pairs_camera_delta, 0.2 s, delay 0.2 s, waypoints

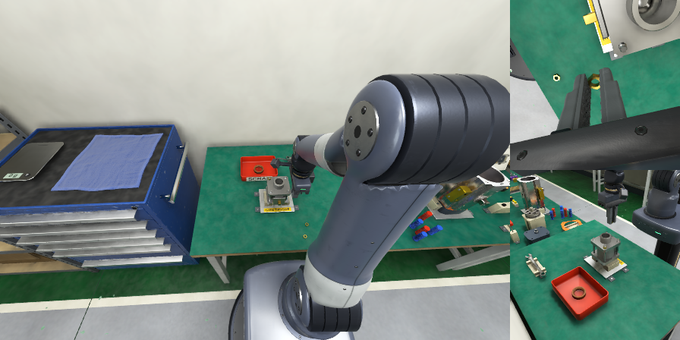R 146 83 686, 0 64 77, -3 -77 64, 13. Base. Head -3 50. Camera 753, 0 -64 -77

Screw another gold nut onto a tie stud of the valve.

position x=-13 y=-22 z=+25 rotation rx=+0.1 ry=-12.3 rz=-14.7 grip=-3 | base forward=+0 left=+0 turn_left=+0.0 | head pan=+0.1 tilt=-0.1
